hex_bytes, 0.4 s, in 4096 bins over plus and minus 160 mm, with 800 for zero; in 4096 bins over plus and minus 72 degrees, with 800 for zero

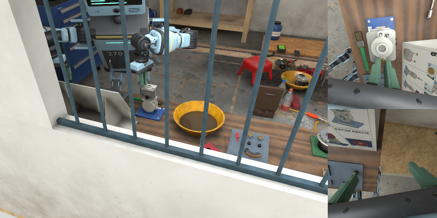R -551 679 1190, -1 100 1, -100 -1 0, 110. L -108 669 1114, 0 100 -1, -62 -1 -78, 9. Base. Camera 846, -1 60 80, 100 1 0

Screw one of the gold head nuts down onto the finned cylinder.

8008008008008008000008147CC8017FF7F8C2AD38800800800
